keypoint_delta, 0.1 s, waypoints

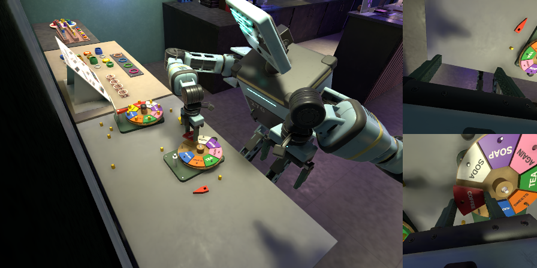R -14 659 757, 0 100 0, 57 0 -82, 55. L 243 475 409, 0 100 0, -58 0 82, 110. Base. Camera 740, 3 65 76, 100 -5 0

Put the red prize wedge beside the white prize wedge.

R502508498506500491494500509 L500500500 B500500500
